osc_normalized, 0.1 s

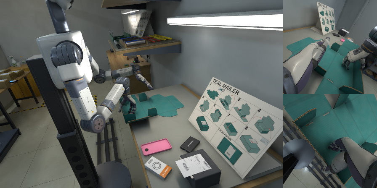R 288 -23 951, -50 -17 -85, 80 28 -52, 69, tips 17 3 125, 21 85 127, 4 89 125, -13 91 121, -28 92 108. L 431 118 1038, -57 -62 -54, -71 70 -6, 29, tips 55 -104 75, 26 -142 99, 4 -154 102, -18 -145 98, -39 -121 88. Base. Camera 223 -959 1540, 18 87 -45, 96 -26 -11

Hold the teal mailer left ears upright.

[0.000, 0.000, 0.000, 0.000, 0.000, 0.000, -0.59, 0.000, 0.000, 0.000, 0.000, 0.000, 0.000, 0.000, 0.000, 0.000, 0.000, 0.000, 0.000, 0.000, 0.000, 0.000, 0.020, -0.004, -0.018, -0.076, 0.135, 0.031, 0.38, 0.000, 0.000, 0.000, 0.000, 0.000, 0.000, 0.000, 0.000, 0.000, 0.000, 0.000, 0.000, 0.000, 0.000, 0.000, 0.000, 0.000, 0.000]
